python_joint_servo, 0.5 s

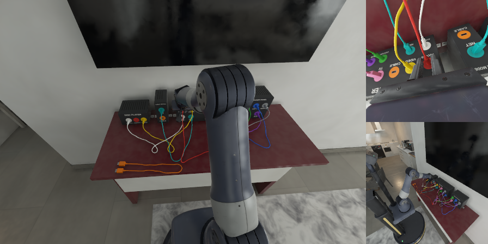R joints -11 39 81 -14 29 22, 651 86 117, 52 -2 -85, 3 100 -1, 22. Torso joints 403. Base. Head -6 46. Camera 21 146 676, 69 -7 -72, -10 -100 0
arm.servo_j([-0.187, 0.689, 1.413, -0.238, 0.515, 0.392])
arm.gripper.move(0.022)
torso.move(0.403)
base.move(0.000, 0.000, 0.000)
head.move(-0.100, 0.798)

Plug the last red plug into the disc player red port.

arm.servo_j([-0.200, 0.572, 1.488, -0.276, 0.575, 0.474])
